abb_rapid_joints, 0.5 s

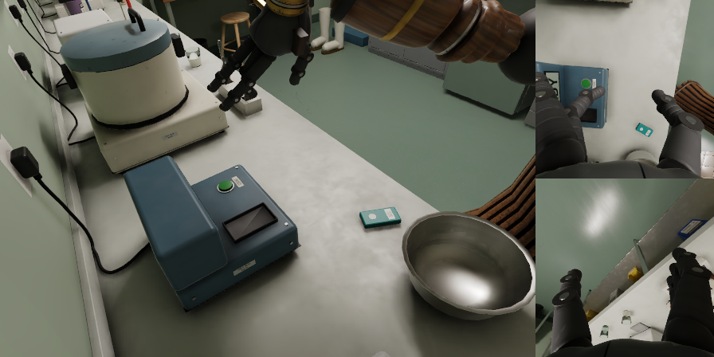R joints 53 0 61 0 -114 -90, 699 -236 234, 0 0 -100, 0 100 0, 126, tips 0 -75 145, 23 74 147, 0 74 147, -23 74 147. L joints 37 24 83 36 -103 46, 668 363 237, 29 -21 -93, -70 -71 -6, 69, tips 0 50 145, 23 -102 130, 0 -37 147, -23 -102 130. Torso joints 917. Camera 514 885 501, 25 -70 -66, -96 -24 -11
T_ROB_R: MoveAbsJ [52.7,0.0,61.3,0.0,-114.1,-90.0], vmax, fine, tool0;
T_ROB_R: g_MoveTo 126.1;
T_ROB_R: Set_thumb [0.0,-75.3,145.1];
T_ROB_R: Set_index [23.0,73.6,146.7];
T_ROB_R: Set_middle [0.0,73.6,146.7];
T_ROB_R: Set_ring [-23.0,73.6,146.7];
T_ROB_L: MoveAbsJ [36.8,24.0,83.2,35.7,-103.5,46.4], vmax, fine, tool0;
T_ROB_L: g_MoveTo 69.3;
T_ROB_L: Set_thumb [0.0,50.1,144.9];
T_ROB_L: Set_index [23.0,-102.2,129.6];
T_ROB_L: Set_middle [0.0,-36.8,146.7];
T_ROB_L: Set_ring [-23.0,-102.2,129.6];
Set_torso [917.5];

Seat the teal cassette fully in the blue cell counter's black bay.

T_ROB_R: MoveAbsJ [52.7,0.0,61.3,0.0,-114.0,-90.0], vmax, fine, tool0;
T_ROB_L: MoveAbsJ [19.4,39.2,96.9,50.2,-95.7,14.9], vmax, fine, tool0;
T_ROB_L: g_MoveTo 53.4;
T_ROB_L: Set_thumb [0.0,39.0,144.6];
T_ROB_L: Set_index [23.0,-102.7,129.4];
T_ROB_L: Set_middle [0.0,-27.6,145.2];
T_ROB_L: Set_ring [-23.0,-102.7,129.4];
